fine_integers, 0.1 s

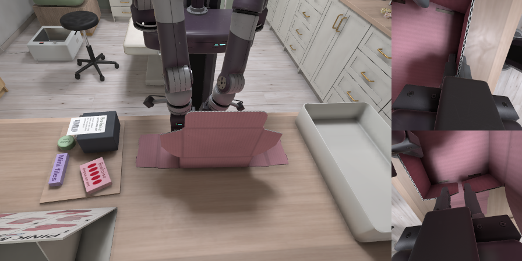R 471 -90 893, 0 3 -100, 100 -5 0, 29. L 405 -6 842, -1 -30 -95, -100 3 0, 7. Base. Camera 927 -102 1446, -65 9 -76, 8 100 5
47066,-8985,89333,-22655,-21526,-312,2912,40526,-564,84189,20292,-20834,3058,746,0,0,0

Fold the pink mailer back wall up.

47363,-8779,88386,-22600,-21463,-709,2755,40357,-595,83685,20328,-20888,3144,49,-4,2,3
